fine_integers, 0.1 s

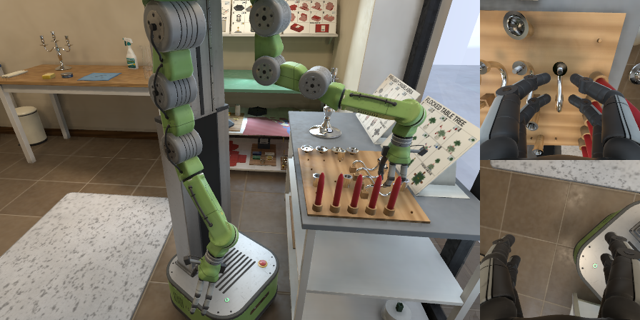R 171 -289 502, -20 -34 -92, -75 66 -8, 126, tips 18 -74 147, 18 74 147, -18 74 147, -18 -74 147. L 540 314 808, -1 0 -100, 57 -82 -1, 27, tips 18 22 146, 18 -22 146, -18 -22 147, -18 22 146. Base. Camera 701 -674 1379, -57 66 -49, 76 65 -1
17064,-28896,50235,11338,-25479,3342,12610,1842,-7389,14665,1842,7376,14669,-1842,7375,14669,-1842,-7373,14670,53966,31364,80771,-29974,-9284,115,2747,1844,2177,14635,1842,-2170,14611,-1842,-2194,14653,-1842,2164,14616,0,0,0

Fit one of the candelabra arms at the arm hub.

17070,-28878,50242,11338,-25484,3344,12610,1843,-7381,14668,1842,7362,14675,-1842,7362,14674,-1842,-7362,14674,53992,31365,77594,-29965,-9289,28,2757,1844,2087,14638,1842,-2085,14615,-1842,-2040,14655,-1842,2079,14620,-4,8,1
